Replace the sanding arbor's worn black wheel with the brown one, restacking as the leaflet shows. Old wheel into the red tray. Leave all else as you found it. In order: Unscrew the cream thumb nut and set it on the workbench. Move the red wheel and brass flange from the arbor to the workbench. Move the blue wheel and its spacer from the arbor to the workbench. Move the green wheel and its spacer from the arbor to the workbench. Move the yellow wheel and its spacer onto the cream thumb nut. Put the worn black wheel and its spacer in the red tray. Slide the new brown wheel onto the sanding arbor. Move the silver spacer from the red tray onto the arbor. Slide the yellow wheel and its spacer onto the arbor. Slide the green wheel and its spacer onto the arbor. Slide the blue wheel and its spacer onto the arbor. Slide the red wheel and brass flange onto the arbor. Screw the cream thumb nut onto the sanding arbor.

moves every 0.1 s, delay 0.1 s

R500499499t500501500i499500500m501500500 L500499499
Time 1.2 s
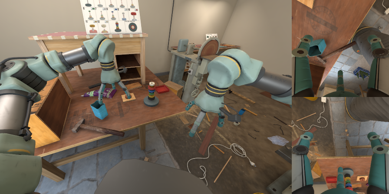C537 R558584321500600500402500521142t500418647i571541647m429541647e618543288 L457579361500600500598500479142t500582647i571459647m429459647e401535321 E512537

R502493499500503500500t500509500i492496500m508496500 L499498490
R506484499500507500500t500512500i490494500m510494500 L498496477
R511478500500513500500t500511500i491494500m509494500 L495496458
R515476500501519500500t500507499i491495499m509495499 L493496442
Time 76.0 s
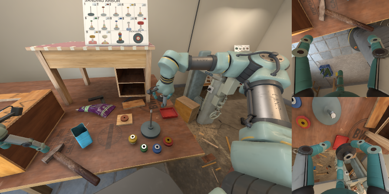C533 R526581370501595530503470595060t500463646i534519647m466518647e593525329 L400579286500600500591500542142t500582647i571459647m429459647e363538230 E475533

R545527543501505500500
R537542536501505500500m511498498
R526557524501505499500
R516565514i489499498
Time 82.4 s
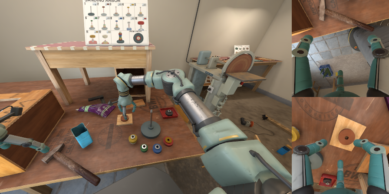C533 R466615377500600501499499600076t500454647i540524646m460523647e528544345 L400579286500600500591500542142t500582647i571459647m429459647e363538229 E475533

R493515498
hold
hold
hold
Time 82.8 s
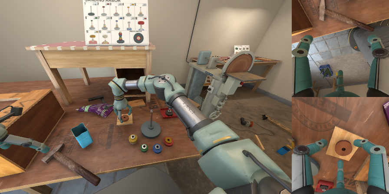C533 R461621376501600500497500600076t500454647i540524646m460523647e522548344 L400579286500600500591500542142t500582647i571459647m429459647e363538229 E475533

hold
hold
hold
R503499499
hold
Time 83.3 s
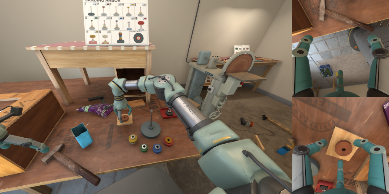C533 R461621376500600500497500600076t500454647i540524646m460523647e522548344 L400579286500600500591500542142t500582647i571459647m429459647e363538229 E475533

hold
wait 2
R504504499
R506509499
R506515498
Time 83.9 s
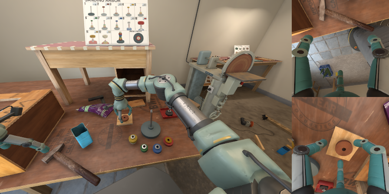C533 R461622376500600500497500600076t500454647i540524646m460523647e523548344 L400579286500600500591500542142t500582647i571459647m429459647e363538229 E475533

R505517499t500504500i497497500m504498500
R503515499t500511500i491494500m510495500
R502509499t500503500i496497500m505497500
R501504499t500502500
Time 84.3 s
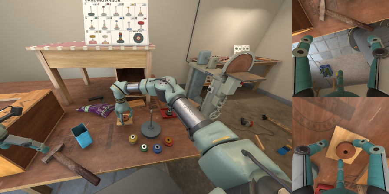C533 R462627376500600500497500600068t500459647i537521646m464521647e524551344 L400579286500600500591500542142t500582647i571459647m429459647e363538229 E475533

Rt500501500i499500500m502499500
Rt500506499i494497499m507497499
R501497499t500509498i489494498m511494497
R501487499t500509498i488493497m512493497
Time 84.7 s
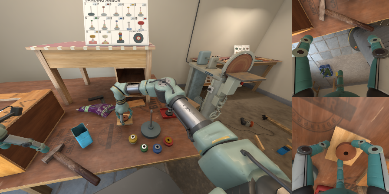C533 R462628376500600500497500600062t500462646i535520646m466519647e524552345 L400579286500600500591500542142t500582647i571459647m429459647e363538229 E475533

R502472499i488495497
R502454499
R502441499t500495502i496502501m503502501
R501433499t500494502m503503501
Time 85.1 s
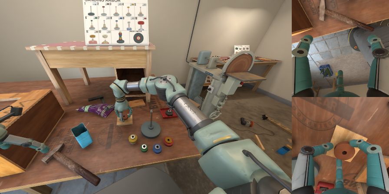C533 R462622375500600500497500600052t500471645i534515646m467515646e524548344 L400579286500600500591500542142t500582647i571459647m429459647e363538229 E475533

R502430498i495503501m504503500
R507431496i493502500m506502499
R515434492m507501499
R529442486i492499499
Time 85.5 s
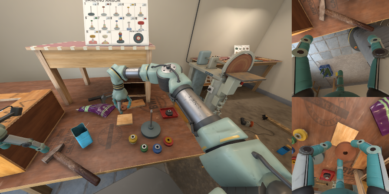C533 R462600375500600500497500600059t500465646i534519648m466519647e525535342 L400579286500600500591500542142t500582647i571459647m429459647e363538229 E475533

R542453480i491498498m508499498
R553469475
R560483472i490498498m509498498
R562493470i490498498m510498498
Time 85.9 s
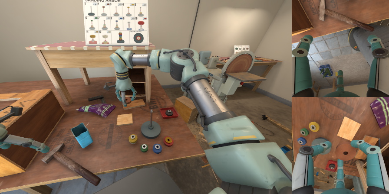C533 R473584370500600501497499600059t500465646i534519648m466519647e538523341 L400579286500600500591500542142t500582647i571459647m429459647e363538229 E475533

R563498469i489498497
R563500469i489497497m511497498
R561501470i488497497m512497497
R553500474m513497497
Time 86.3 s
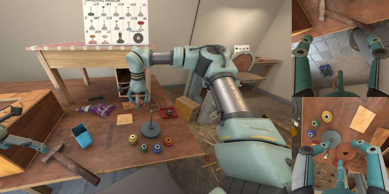C533 R493583361500600501497499600058t500465646i533518647m466519647e560521339 L400579286500600500591500542142t500582647i571459647m429459647e363538229 E475533

R542500479i488498497m513496497
R526500487i487498497m514496497
Ri486498497
Rm515496497
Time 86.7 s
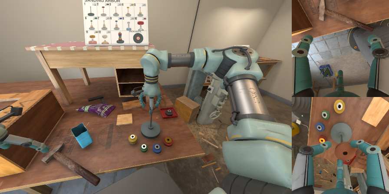C533 R507583354500600501497499600058t500465646i533518647m466518647e576521336 L400579286500600500591500543142t500582647i571459647m429459647e363538230 E475533

Rm516496496
Ri485498496
R501498499m517497496
R501500499i484498496
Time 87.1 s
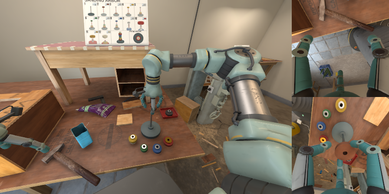C533 R509583353500600500497500600057t500465646i533517647m466518647e577522336 L400579286500600500591500542142t500582647i571459647m429459647e363538230 E475533

R501503500m518497496
R501506500i483498496
R501507500m519497495
R501507499i482498496m520497495
R501506499
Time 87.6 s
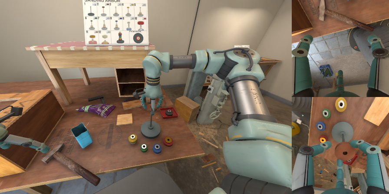C533 R509585354500600500497500600057t500465646i533518647m467518647e577523336 L400579286500600500591500542142t500582647i571459647m429459647e363538230 E475533

R501505498i481498496m521496495
hold
Ri480498495m521496494
R500499499m521497494
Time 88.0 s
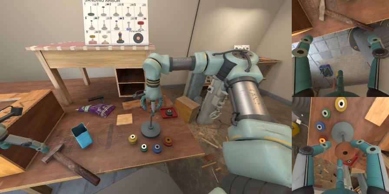C533 R509587353500600500497500600057t500465646i534518647m467517647e577524337 L400579286500600500591500542142t500582647i571459647m429459647e363538230 E475533

Ri478498494m522497494
hold
Ri477497494
Rm523497493
Ri476497493
R500498499
Ri475497493m524497493
Ri475497492
Ri474497492
Rm525497492
Ri474497492
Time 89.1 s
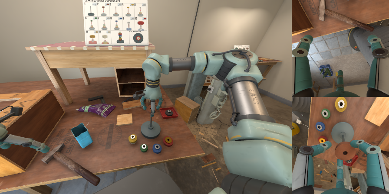C533 R509587353500600500497500600057t500465646i533518647m467518647e577524337 L400579286500600500591500542142t500582647i571459647m429459647e363538229 E475533

R501500499i473497491m526497492
R500507499
R501517499502500500500i472497491
R501526498507500500500m527496491
R501532498514500501500i472496491
R501535497519500501500i471496491
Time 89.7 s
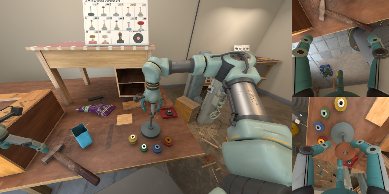C533 R509592354501600502497498600057t500465646i533518647m467518647e577526338 L400579286500600500591500542142t500582647i571459647m429459647e363538230 E475533

R500537497522500501500m528497491
R500538497522500501500i470497490
R500540497520500501500
R500543497515499501500i470497490m529497490
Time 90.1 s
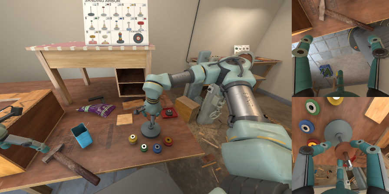C533 R509604354500597524497476597057t500465646i533517647m467517647e577530339 L400579286500600500591500542142t500582647i571459647m429459647e363538230 E475533

R500546498
R500541499i469497490m530497490
R500533499t500495500i473500491m526499491
R500518499500500501500t500492500i476502492m523501492
